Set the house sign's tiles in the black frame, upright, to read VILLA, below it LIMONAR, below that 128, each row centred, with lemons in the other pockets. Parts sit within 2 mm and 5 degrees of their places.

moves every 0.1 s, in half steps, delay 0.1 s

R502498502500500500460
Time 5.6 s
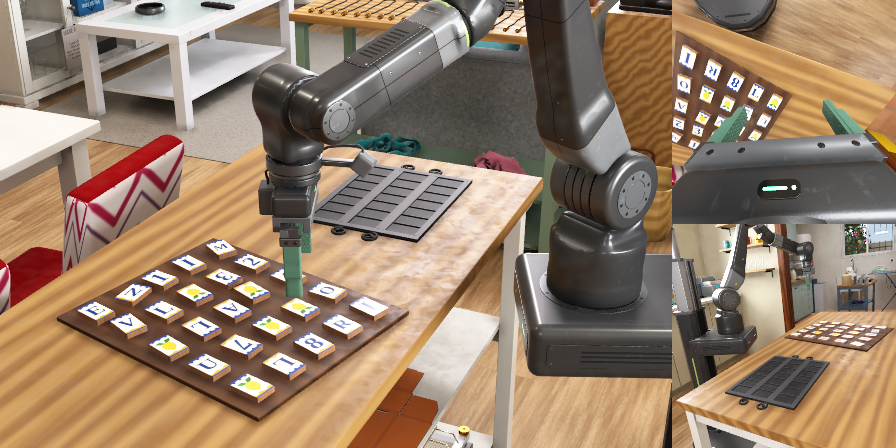C526 R478656532500600500493500400110e553554565

R499508512500494500460
R495520528500486500460
R490536545500478500500
R484548561500472500464
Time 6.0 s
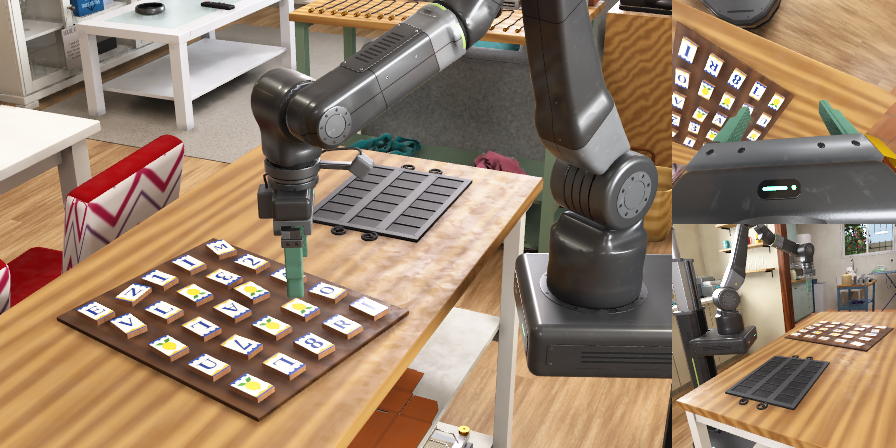C526 R477659536500600500500500400088e552555566

R481558571500470500500
R481562574500468500500
R481562576500468502500
R481562576500470502500
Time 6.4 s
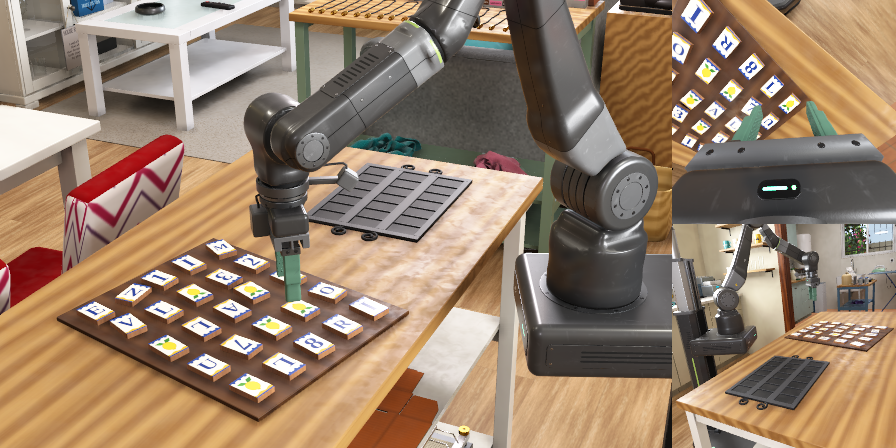C526 R473672551501600500524500403063e545557568

R481562576500470500500
R479562576500468500500
R481562574500468502500
R483558571500470502500
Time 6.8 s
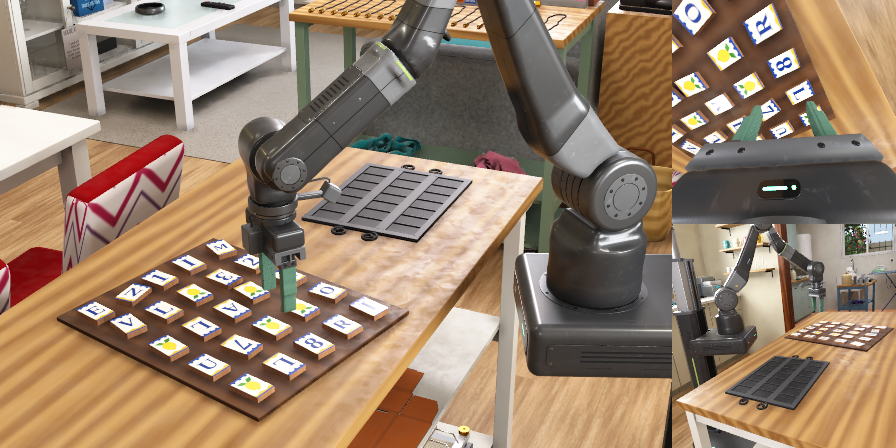C526 R468687568500600499546499411063e535562572

R486552563502470500500
R487548553502470500500
R490544541500472502500
R493536529500474502500
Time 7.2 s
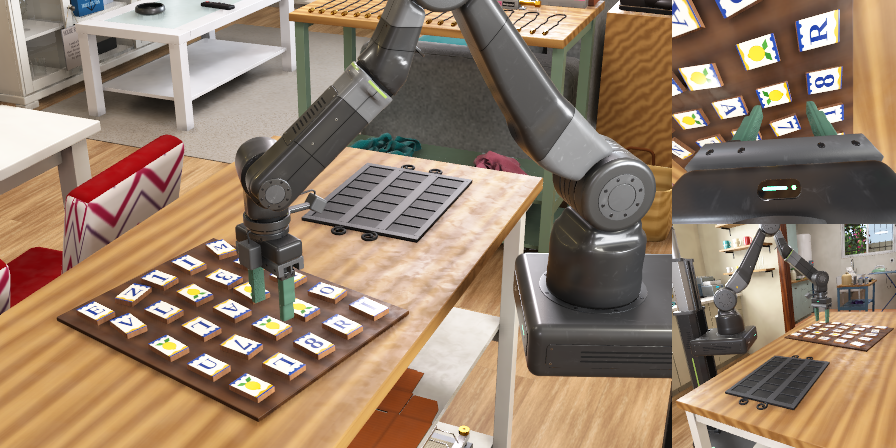C526 R465699580500600500565500424063e525568576

R496524518500480500500
R499514508500488500500
R502508504502494500500
hold
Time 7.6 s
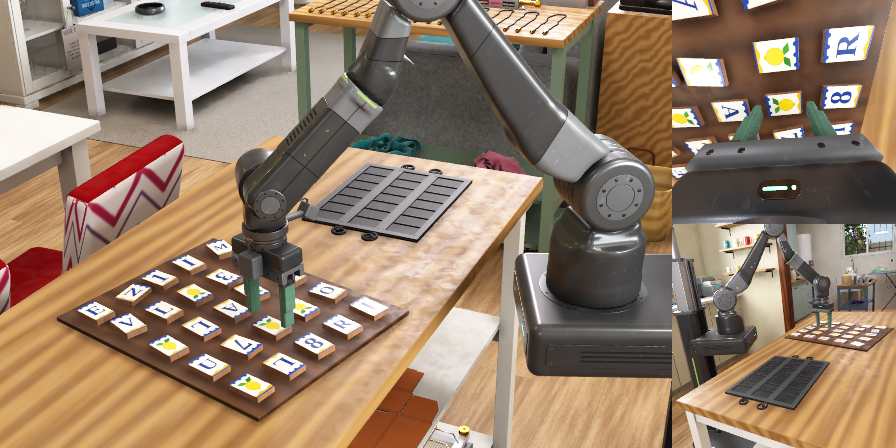C526 R464704584500600500575500433063e520572578

hold
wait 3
R502496500
hold
hold
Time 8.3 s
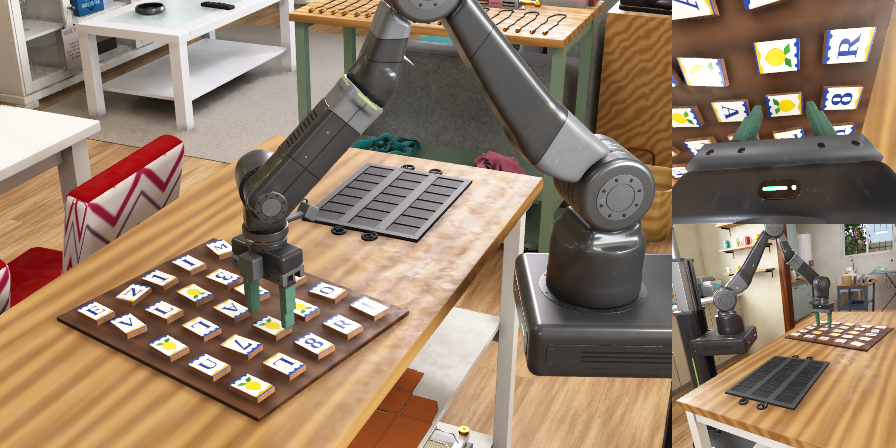C526 R464704584500600500575500434063e520572578

R502500500
R502510500
R502522500
R502522500
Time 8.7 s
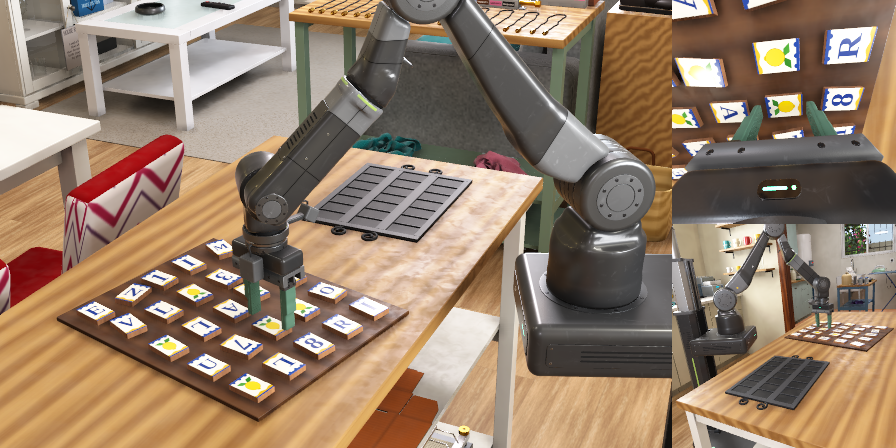C526 R464705584500600500575500434063e519572578

R502514500
R502506500
hold
hold
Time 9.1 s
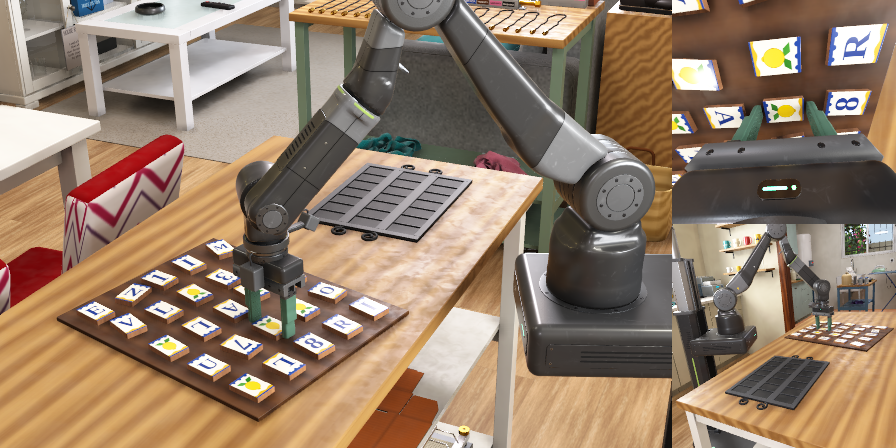C526 R464708584500600500575500434063e517574577

hold
R502498500500498500478
hold
hold
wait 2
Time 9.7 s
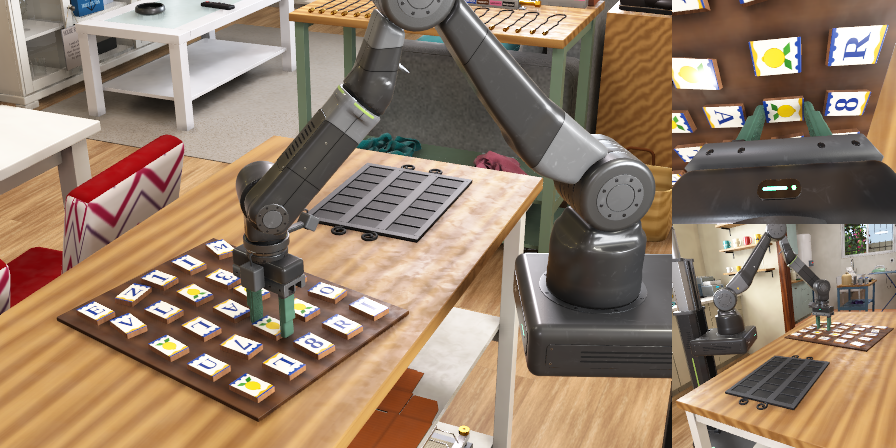C526 R464708584500600500576500434055e517574577

hold
R502490500
R502478500
R503468510
R505464527500496500500
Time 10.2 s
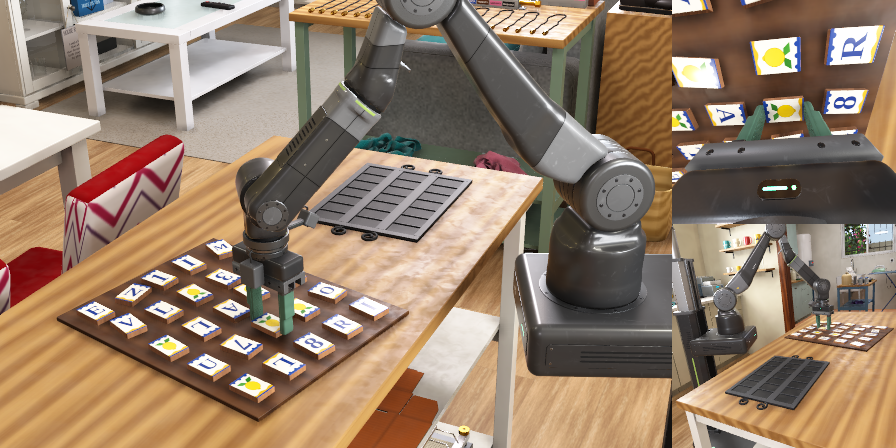C526 R464706584500600500575500434054e519573578

R512464547498494500500
R516470568500494500500
R520478588500494500500
R522486603500494500500
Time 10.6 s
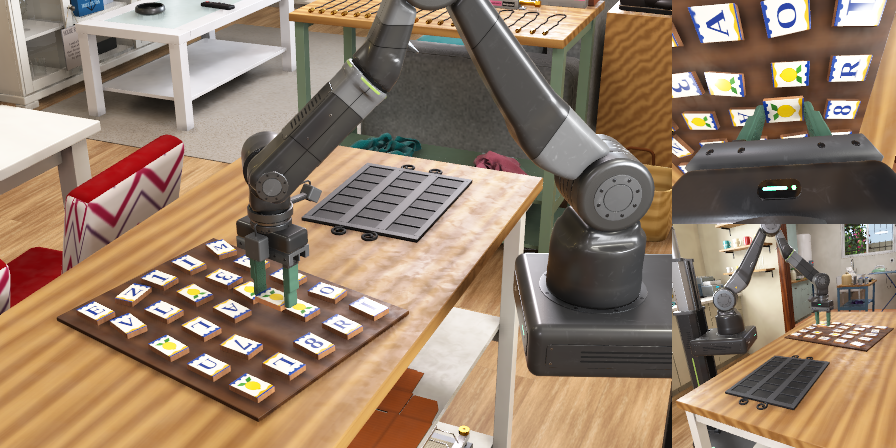C526 R466699593500600500578500437054e523568584

R524492609500494500500
R524496609502494500500
R524498609502494500500
R524500609502494500500
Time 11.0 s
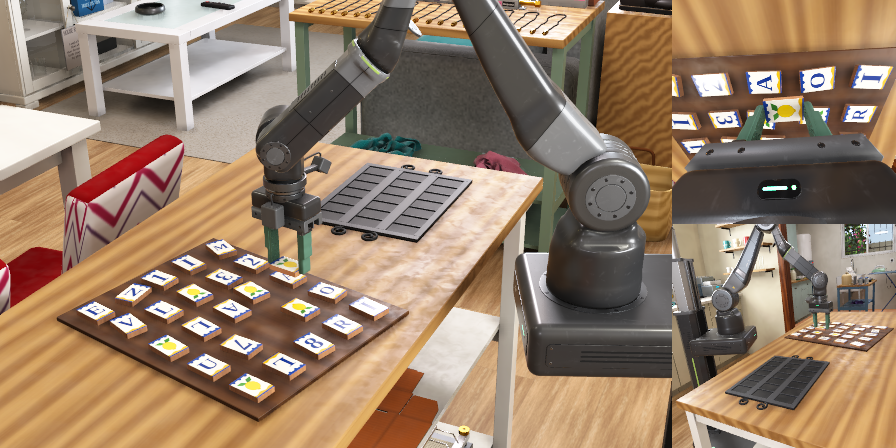C526 R470697617500600499581500441054e525567596

R524500607500494500500
R522498607500494500500
R522498609502494500500
R524498609502494500500
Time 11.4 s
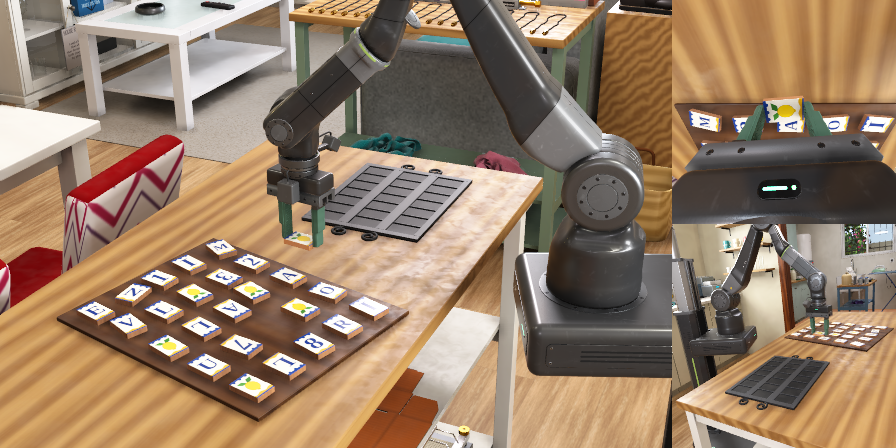C526 R475697641500600499583499445054e526568610

R524498607502494500500
R524500607502494500500
R522502605500494500500
R521504598498494500500
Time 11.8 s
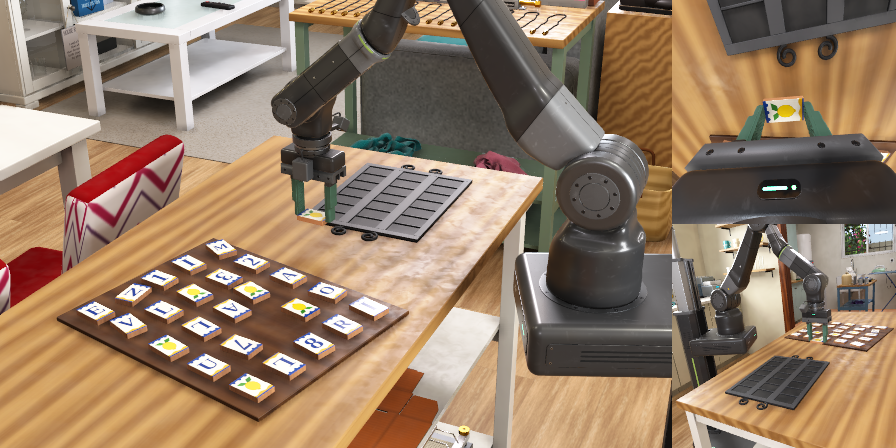C526 R480697665500600500586500449054e527571623

R520510586498494500500
R519518572498494500500
R515524556
R510524539498496500500
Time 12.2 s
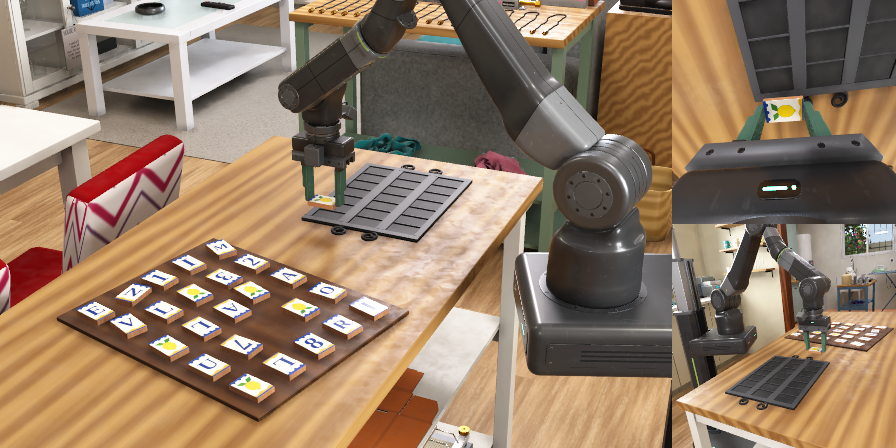C526 R484700685500600497588499453054e528576636

R506520525498496500500
R503514510498496500500
R504508502
hold
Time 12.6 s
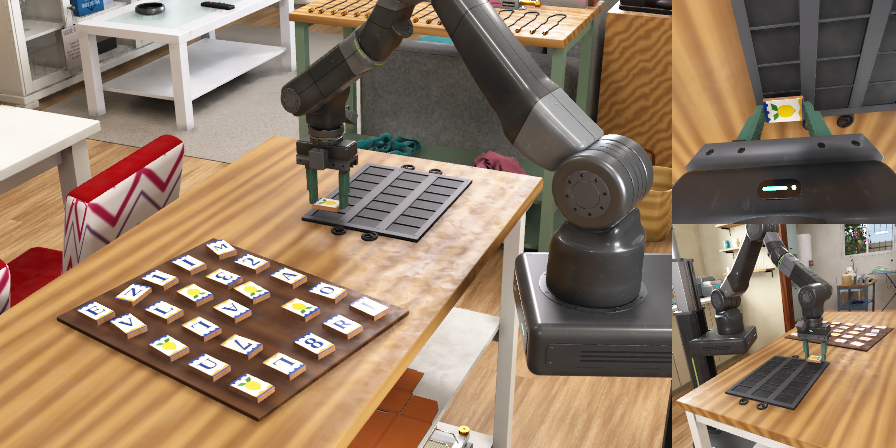C526 R486705691501600496590497456054e526581641

hold
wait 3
R500496496
hold
hold
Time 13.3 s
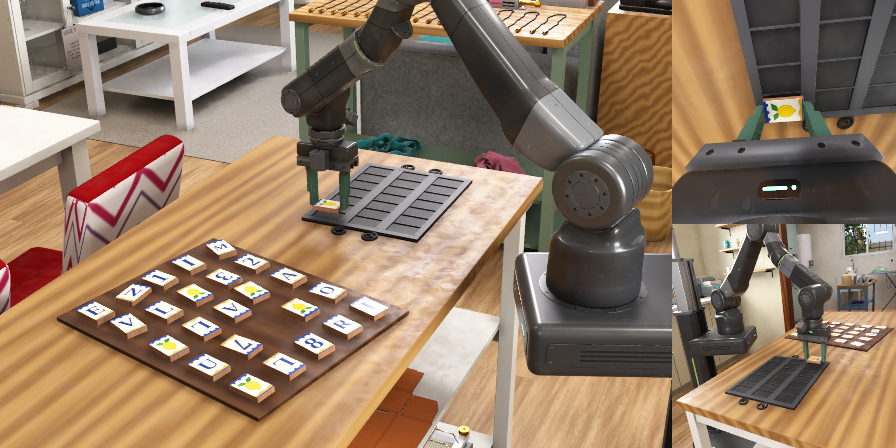C526 R486705691501600496590497456054e526581641

hold
R500506496
R499512494
R498514496
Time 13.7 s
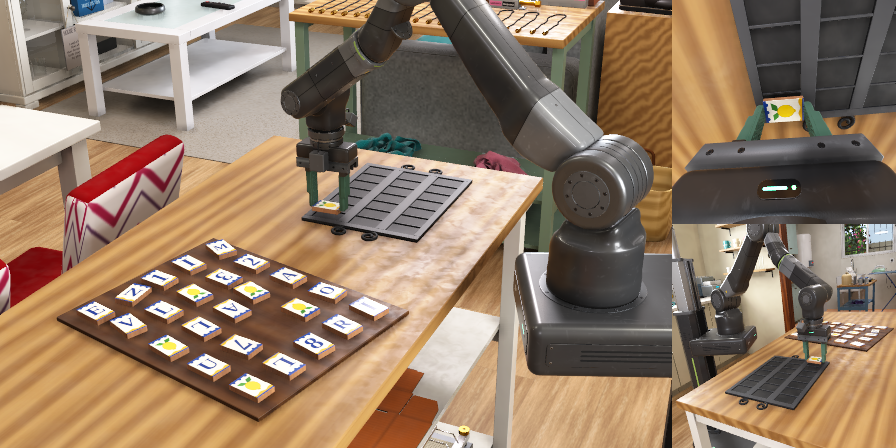C526 R486706691501600496590497456054e526582641

R500510498
R502506500502500500500
R500504502504500500500
R500502500506500501500
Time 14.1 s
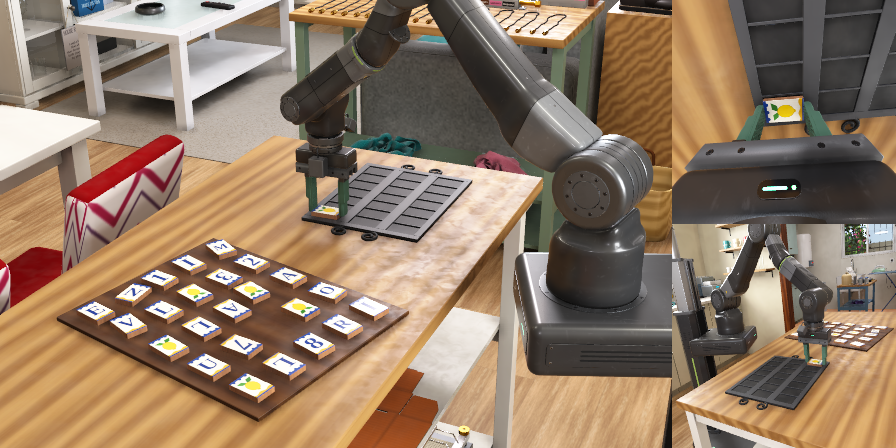C526 R485709691501600496590498456054e525583642

R502502498508500501500
hold
hold
hold
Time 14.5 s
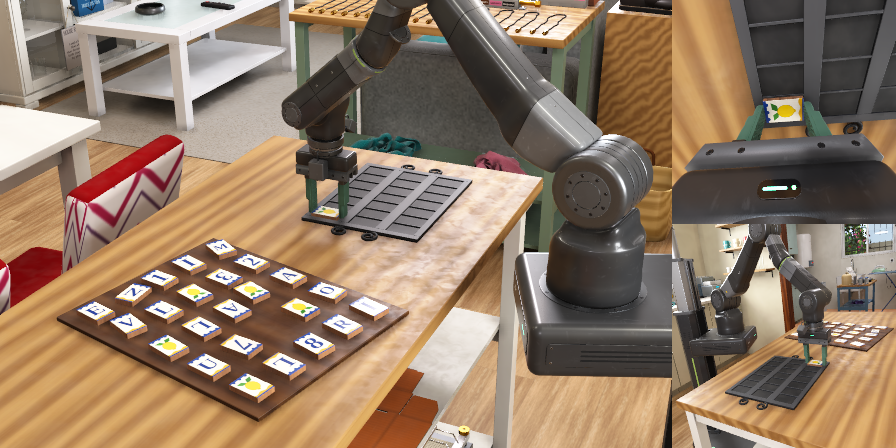C526 R485709691500600500590500456054e524583641

R500498498500500500510
R500498496500500500508
hold
R502498498
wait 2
R502490498
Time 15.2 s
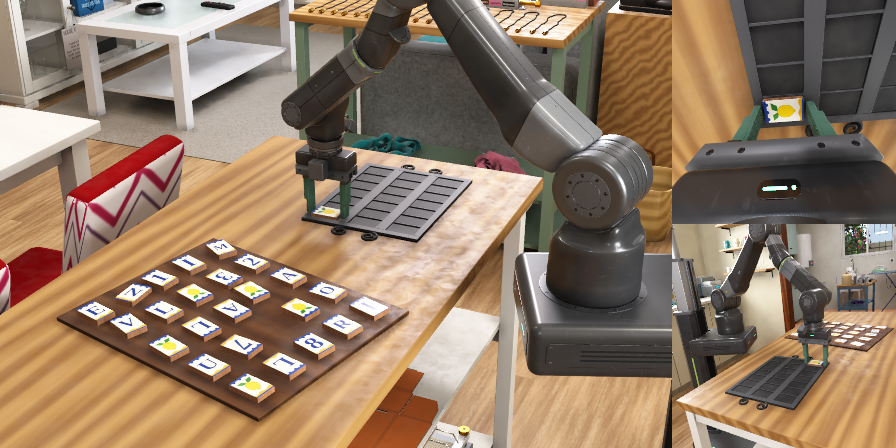C526 R485709691501600500590500456062e524583641

R502476498
R497464492502502500500
R486460479502506500500
R474462461500508500500
